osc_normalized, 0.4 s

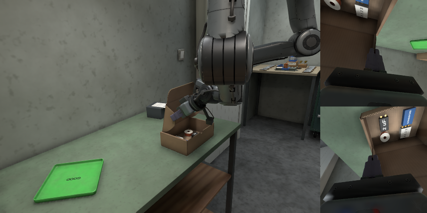R 325 -103 173, 32 -1 -95, 4 100 1, 2. L 318 102 162, 80 4 -60, -6 100 -1, 2. Base. Camera -190 706 483, 66 -68 -32, -73 -68 -6

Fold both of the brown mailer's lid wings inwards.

[-0.147, -0.004, -0.139, 0.009, -0.420, 0.005, 0.99, -0.128, 0.000, -0.143, 0.003, -0.425, -0.003, 0.99, 0.000, 0.000, 0.000]
